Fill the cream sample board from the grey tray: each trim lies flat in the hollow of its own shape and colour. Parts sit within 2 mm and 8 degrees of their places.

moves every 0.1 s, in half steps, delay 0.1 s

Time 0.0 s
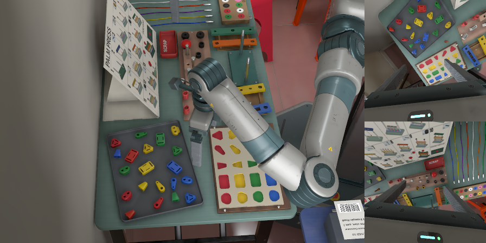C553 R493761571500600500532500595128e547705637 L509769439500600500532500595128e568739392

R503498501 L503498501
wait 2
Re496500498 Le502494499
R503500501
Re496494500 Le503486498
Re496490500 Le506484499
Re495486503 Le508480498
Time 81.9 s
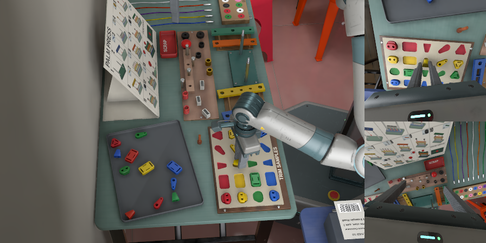C553 R493762571500600500532500595128e542679640 L537816453500600500473500596021e615755419

hold
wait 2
L501500502500498500500
L502502503
L502506503
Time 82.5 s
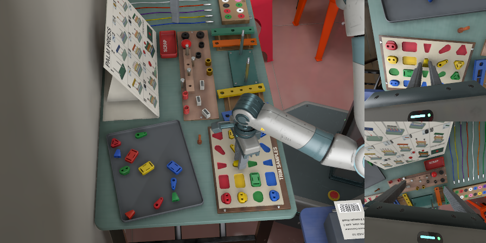C553 R493761571500600500532500595128e542679640 L537817453500600500472500596021e616756419

L502508503
L501510502
hold
L503504501
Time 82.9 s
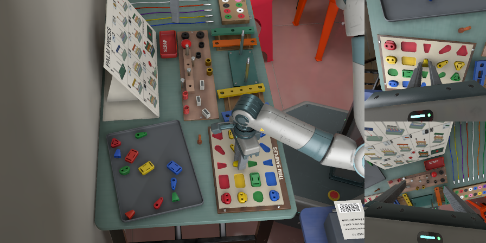C553 R493761571500600500532500595128e542679640 L537818453500600500471500596021e616756420

L503500501500500500510
L503500501500500500505
hold
hold
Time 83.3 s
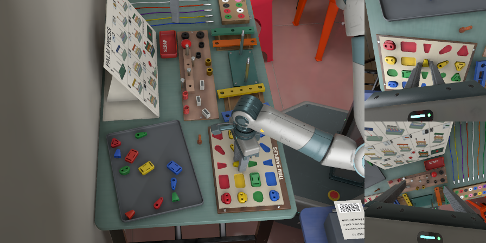C553 R493761571500600500532500595128e542679640 L537819453500600500471500596026e616757420

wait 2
L503484501
L501472502
L498464501
L488464500498498501500
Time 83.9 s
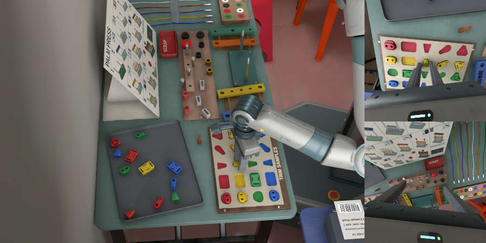C553 R493762571500600500532500595128e542679640 L537818453500600500471500596026e615756420

L460470498498496501500e445482476
L426478496500492500508e413482476
L387486495500490500500
L356492494500488500500
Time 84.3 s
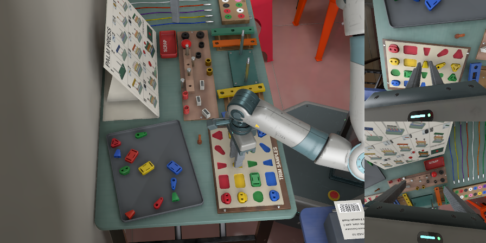C553 R494761571500600500532500595128e542679640 L532813453500600499470501595034e609754417

L338494493500486500500
L330494493501486502500
L328494492501486502500
L328496492499486503500
